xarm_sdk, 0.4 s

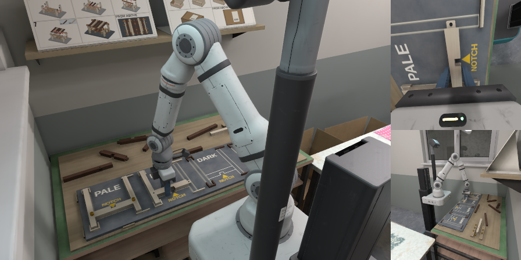R 405 162 35, 0 -1 -100, -100 6 0, 30. Base. Camera -311 446 751, 74 -43 -51, -51 -86 -1
arm.set_servo_cartesian([404.8, 161.9, 34.7, -179.8, -0.8, -93.6])
arm.set_gripper_position(231)
base.move(0.0, 0.0, 0.0)

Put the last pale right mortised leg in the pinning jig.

arm.set_servo_cartesian([404.9, 161.7, 34.4, -179.8, -0.1, -93.7])
arm.set_gripper_position(272)
